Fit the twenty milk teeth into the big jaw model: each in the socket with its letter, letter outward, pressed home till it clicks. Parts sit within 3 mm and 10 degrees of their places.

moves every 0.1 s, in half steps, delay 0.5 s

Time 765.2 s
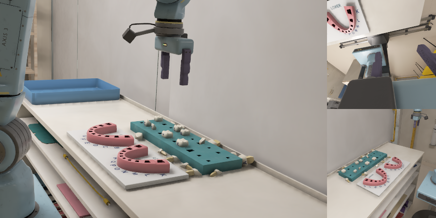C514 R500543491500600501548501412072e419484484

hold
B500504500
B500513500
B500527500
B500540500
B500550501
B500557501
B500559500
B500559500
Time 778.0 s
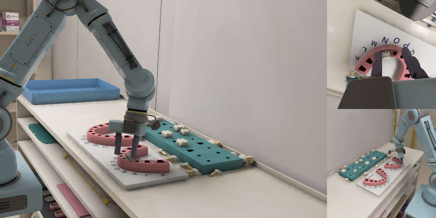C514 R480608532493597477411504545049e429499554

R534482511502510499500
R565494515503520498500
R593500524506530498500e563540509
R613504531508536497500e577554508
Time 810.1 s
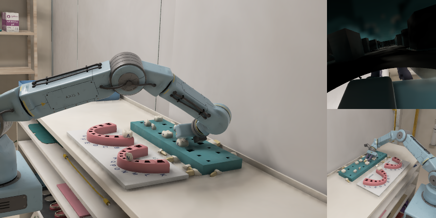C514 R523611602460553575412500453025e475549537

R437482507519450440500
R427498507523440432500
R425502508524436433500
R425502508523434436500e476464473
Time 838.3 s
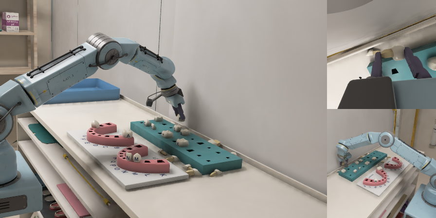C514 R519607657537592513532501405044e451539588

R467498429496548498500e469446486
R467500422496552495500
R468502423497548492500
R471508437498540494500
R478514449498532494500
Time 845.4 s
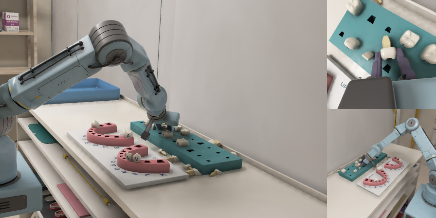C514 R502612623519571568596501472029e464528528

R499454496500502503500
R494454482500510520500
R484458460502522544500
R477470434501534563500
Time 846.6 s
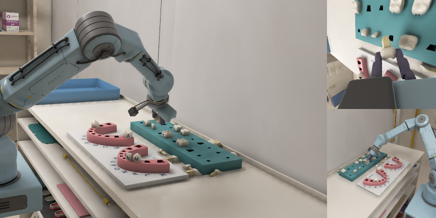C514 R495598606497577563564550442028e457522512

R467500416461544576500
R469502425462538568500
R476504437468530556500e503504498
R483510455474522541500e506510495
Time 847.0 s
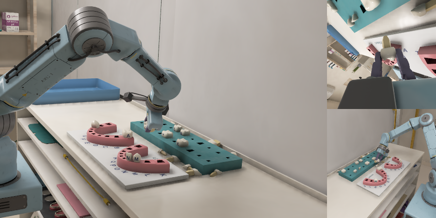C514 R487597585468576557493558419028e452518505

R489516470484514525500
R495516487491506512500
hold
R500502500498500501500
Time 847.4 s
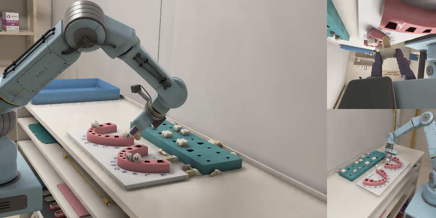C514 R481597570448569551449523417028e450517506

hold
hold
hold
R497506500498492501500
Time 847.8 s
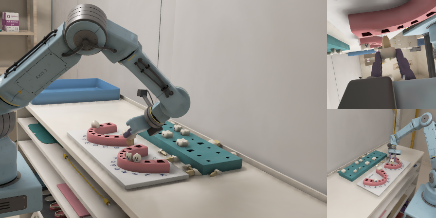C514 R478600563440564548437500422028e452519505

R497512500498486501500
R498516501498490501500
R500518500
R500520500
R500522500
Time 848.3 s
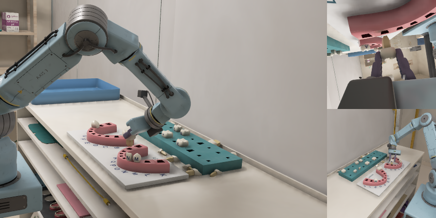C514 R478600563439564546439499421028e452519506

R498522501
R498522501
R498520501
R497516502
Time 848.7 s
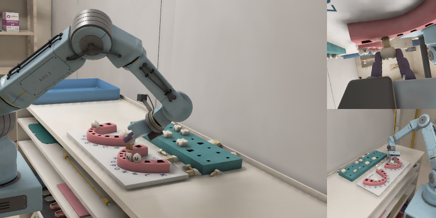C514 R478604563436564543443498418028e455522507

R497518502
hold
R497510502
R498504501
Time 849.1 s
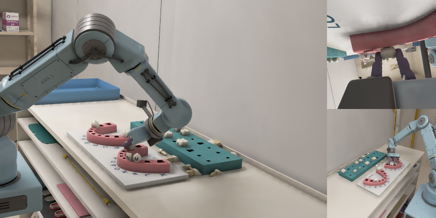C514 R478608563436564543443498418028e457524507

R500500500
R500496500
hold
hold
R500496500500500500516
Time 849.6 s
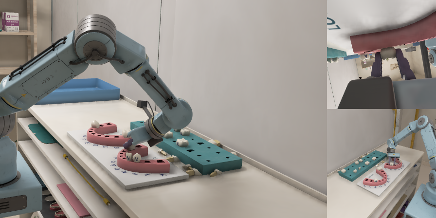C514 R478608563436563543443498418028e457524507

hold
hold
hold
hold
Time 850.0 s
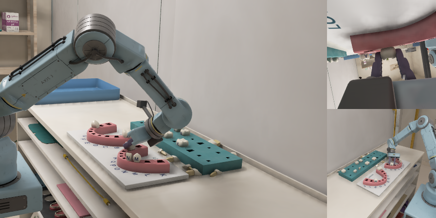C514 R478608563436564543443499418028e457524507

hold
R506492495
R519480488
R529472492501496494500
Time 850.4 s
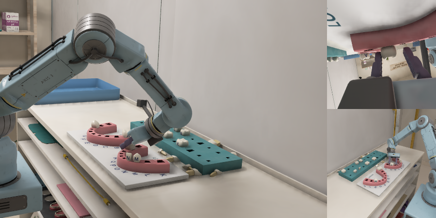C514 R478607563436564544443499418045e456523507

R536476510503492485500
R550486532508484468500e505500516
R570496547511474453500e513506526
R587504559512464440500e520510538
R596506567509460434500e521512547
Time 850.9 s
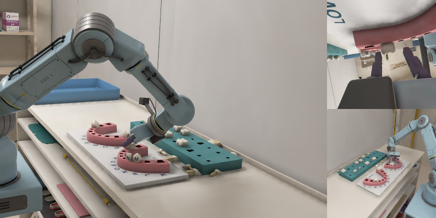C514 R482604561437565543443500418045e456523507

R599506568505458435500
R601504568502454435500
R600504566496454437500
R601504568493452437500
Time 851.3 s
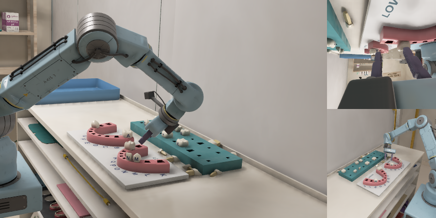C514 R493602569449577539459518411045e457523510

R597508566489452440500
R592510560485454445500
R580518554484462454500e520536561
R566528545487470464500
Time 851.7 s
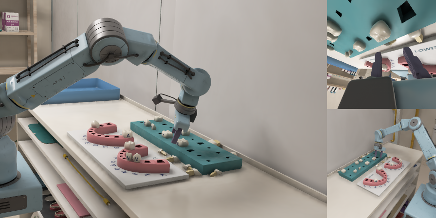C514 R514603583479593530502531405045e462526522

R546532530492480476500
R526532517495490487500
R511524507
hold
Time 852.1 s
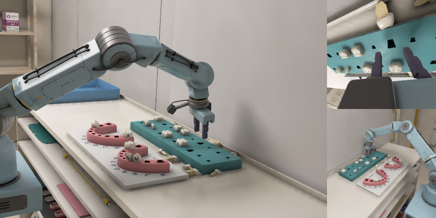C514 R535605597510597520545514412045e466532537

hold
R500500500
hold
hold
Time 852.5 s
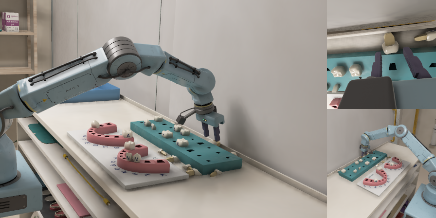C514 R543612603522596517557501418045e470540546

hold
R504514502
R508528504499500498500
R508532504
R505524503
R504518502
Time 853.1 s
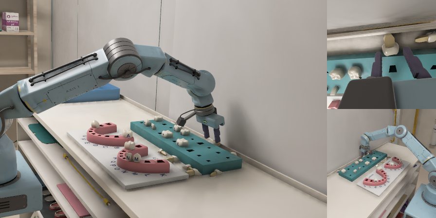C514 R543612603522596517557501418045e470540546

R504516502
R503510500
hold
hold
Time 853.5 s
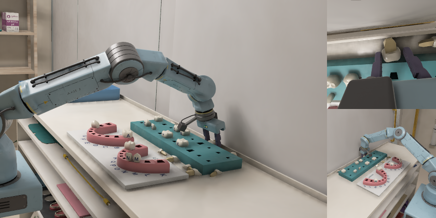C514 R545618603523596516557500418045e472544547

R500498500500500500460
R500500500500500500460
R500500500500500500460
R500500500500500500490
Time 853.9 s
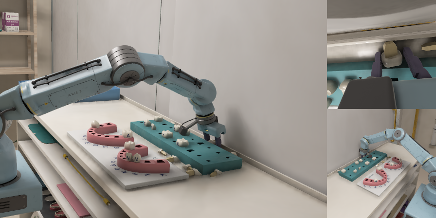C514 R545620604523596516557500418045e472545548

R500500500500500500490
R500500500500500500490
R500498500
R500490500
R500476500
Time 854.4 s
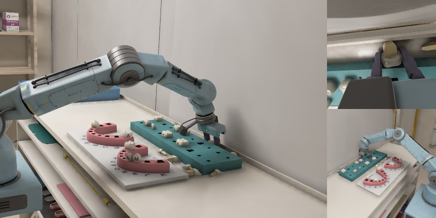C514 R545620604523596516557500418037e472545548

R500462500
R500456500
R500460500
R500470500
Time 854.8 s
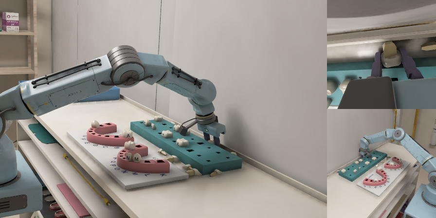C514 R545620604523596516557500418036e472545548

R500484500
hold
hold
hold
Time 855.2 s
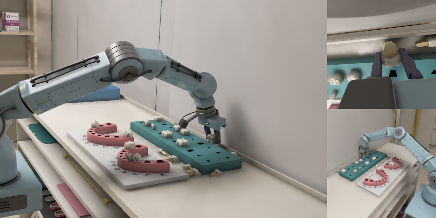C514 R545611603523596516557500418036e470541548

hold
R494496482491490502500
R485494461484478505500
R471494431473462508500
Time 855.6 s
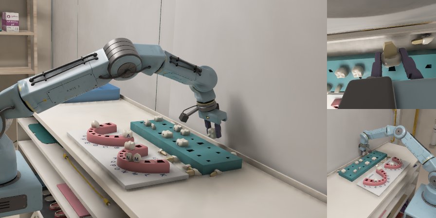C514 R545608603523596516557500418036e470540548

R461500408464448513500e492476463
R458502401464444518500
R460504404465446520500
R467508419471454518500
R475514439478464517500
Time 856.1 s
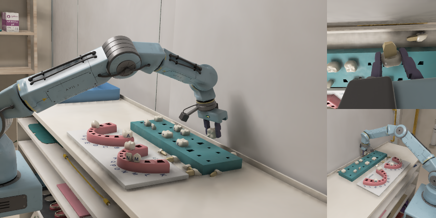C514 R543608598519598511566495425036e469539547

R485522461486478511500
R491522482492488506500
R495514494
hold
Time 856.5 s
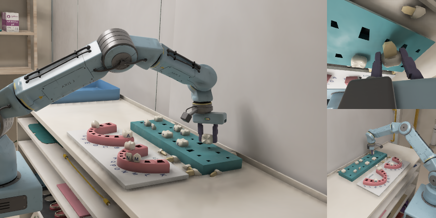C514 R534608576506599489592490463036e466532538

hold
R500502500500500500510
R500502500500500500509
hold
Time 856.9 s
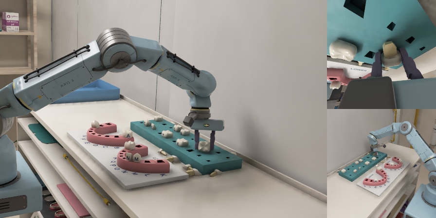C514 R532612570502598482596493474036e467533537

hold
R500496500
R498480504
R496464508502500499500
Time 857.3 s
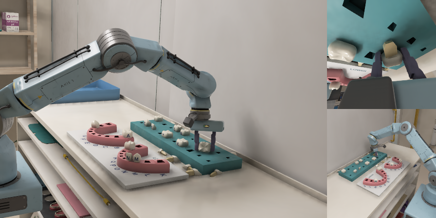C514 R532613570502598482596493474046e467533537

R495464504510500497500
R497476492520500497500
R496490482535500493500
R495496481548500490500e485488390
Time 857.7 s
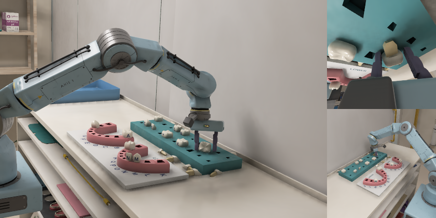C514 R532612570502598482596494474045e467533537

R496496478554500488500e484498376
R496498478555500490500
R494496479555498490500
R494496477555498490500
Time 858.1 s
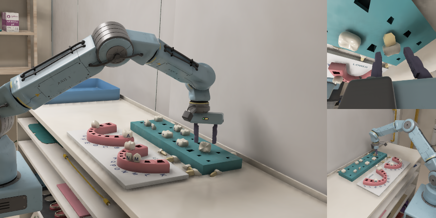C514 R531606569505600497596494473045e463528529

R494494477553500489500
R496494482547500491500
R498496491536500494500
R502500499525500496500
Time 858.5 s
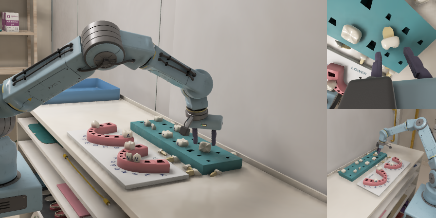C514 R530605566512595530596497472045e461528510

R503502513513500497500
R506506521
R504504518
R502502506
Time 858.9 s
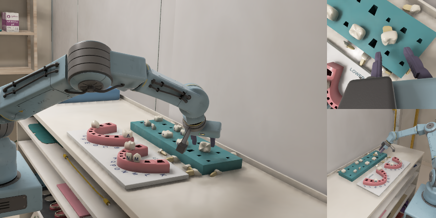C514 R529604561518575563596501472045e457541482

hold
hold
hold
hold
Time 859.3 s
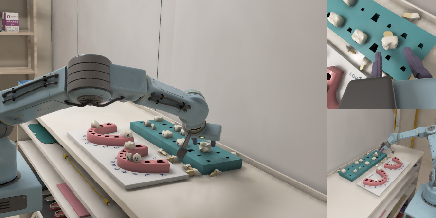C514 R530605565518571568596501473045e458544482

R502502503494496502500
R506504508487492503500
R507510515488494501500
R505516516494496502500
R504520515
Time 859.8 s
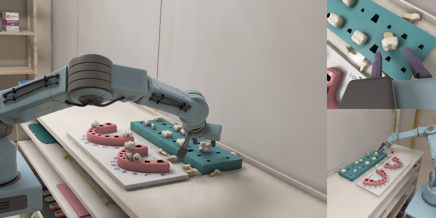C514 R530605565518571568596501472045e458544482

R505518516
R504514512499500498500
R505512509
hold
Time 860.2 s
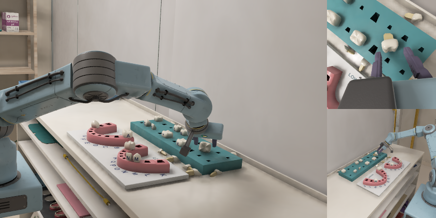C514 R531606566515576564597501476045e460543486

hold
hold
R500500500500500500460
R500500500500500500460
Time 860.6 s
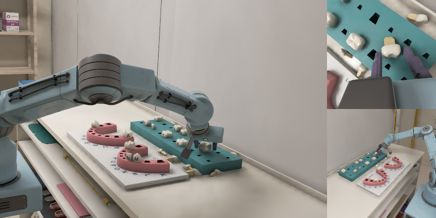C514 R532609569514577563597501477045e463545489

R500500500500500500460
R500500500500500500490
R500500500500500500490
R500500500500500500490
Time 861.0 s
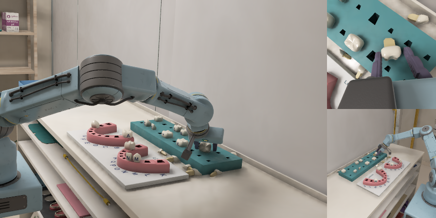C514 R532610570514577563597501477045e463545490

R500496500
R500476500
R497456502498500501500
R478450514492502506500
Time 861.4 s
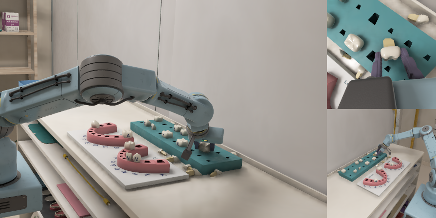C514 R532610570514577563597501477037e463545490

R457456533485506514500
R426474555476510521500e481422566
R405494570468512527500
R395502577462514530500
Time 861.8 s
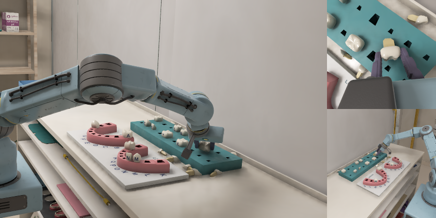C514 R532608570514577563597501477037e463544490

R390502581459516529500
R391502578458516528500
R391502578458516528500e480464617
R389502579459516525500e483480615
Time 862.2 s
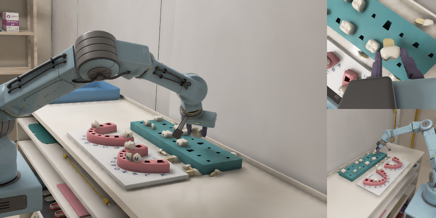C514 R523600577509584554596507472037e459531498

R389502579457516523500e483490615
R391500578456516522500e484502616
R390500581455518520500e484512616
R397500576456516519500e487522609
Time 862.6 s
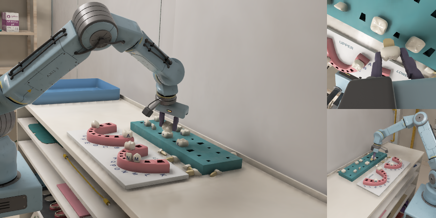C514 R497600595493597523588517455037e453514529

R405500570460514516500e486528602
R420500557467512513500e487528584
R436500545475508510500e489526567
R458504530482506506500
